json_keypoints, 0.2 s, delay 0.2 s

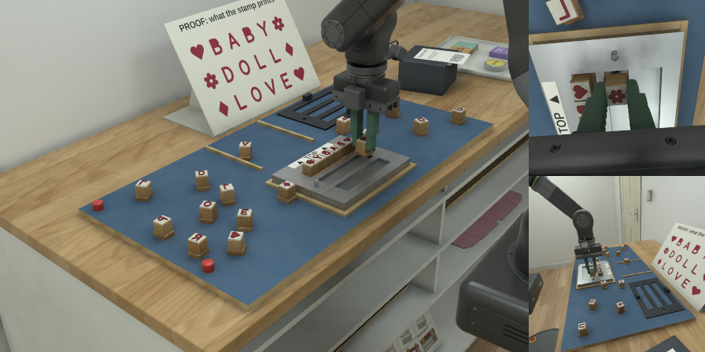R 455 -85 64, 0 0 -100, -100 5 0, 19. Camera -111 864 604, 57 -67 -48, -77 -63 -4
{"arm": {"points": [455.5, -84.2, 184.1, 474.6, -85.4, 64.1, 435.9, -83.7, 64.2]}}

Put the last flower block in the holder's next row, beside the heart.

{"arm": {"points": [455.0, -84.3, 170.1, 464.9, -85.1, 50.1, 444.9, -84.2, 50.1]}}
